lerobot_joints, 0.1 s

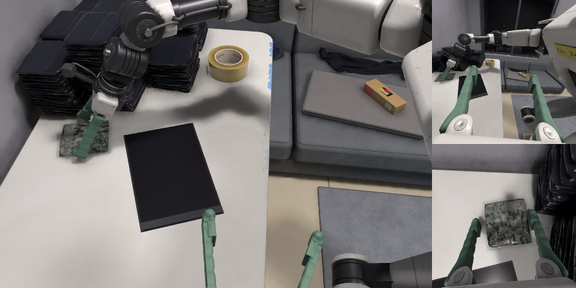R joints 121 39 -84 71 -54 -16 -80, 864 -327 26, 52 14 -84, 26 -97 0, 116. L joints 69 39 -10 138 -59 22 -108, 437 63 291, -7 -99 -7, -100 8 -5, 124. Torso joints 164. Camera 470 351 762, 7 -68 -73, -99 -11 1
{"right_j1.pos": 121.4, "right_j2.pos": 39.3, "right_j3.pos": -83.6, "right_j4.pos": 71.5, "right_j5.pos": -54.0, "right_j6.pos": -15.7, "right_j7.pos": -80.2, "right_grip.pos": 94, "left_j1.pos": 68.8, "left_j2.pos": 39.4, "left_j3.pos": -10.2, "left_j4.pos": 138.0, "left_j5.pos": -58.8, "left_j6.pos": 21.9, "left_j7.pos": -108.4, "left_grip.pos": 100, "t1.pos": 164.1}

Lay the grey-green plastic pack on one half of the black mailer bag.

{"right_j1.pos": 120.5, "right_j2.pos": 38.8, "right_j3.pos": -83.8, "right_j4.pos": 70.6, "right_j5.pos": -52.3, "right_j6.pos": -16.2, "right_j7.pos": -80.6, "right_grip.pos": 80, "left_j1.pos": 68.8, "left_j2.pos": 39.4, "left_j3.pos": -10.2, "left_j4.pos": 138.0, "left_j5.pos": -58.7, "left_j6.pos": 21.9, "left_j7.pos": -108.4, "left_grip.pos": 100, "t1.pos": 164.1}
